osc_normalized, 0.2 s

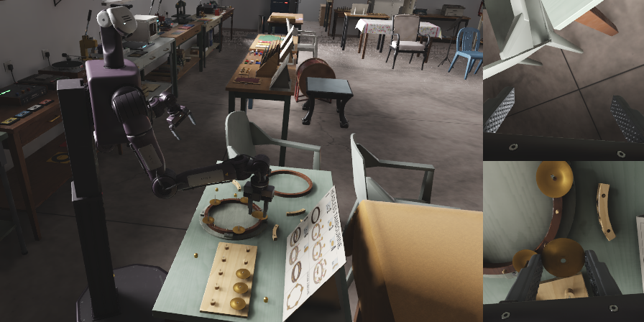R 500 -375 107, 0 0 -100, 76 -65 0, 48. L 399 319 195, 46 13 -88, -78 -41 -47, 110. Base. Camera -60 -1523 973, 35 82 -45, 93 -37 3

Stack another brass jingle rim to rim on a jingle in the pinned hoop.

[0.151, 0.212, -0.001, 0.000, 0.000, 0.000, 0.30, 0.001, 0.002, -0.001, 0.000, 0.000, 0.000, -1.00, 0.000, 0.000, 0.000]
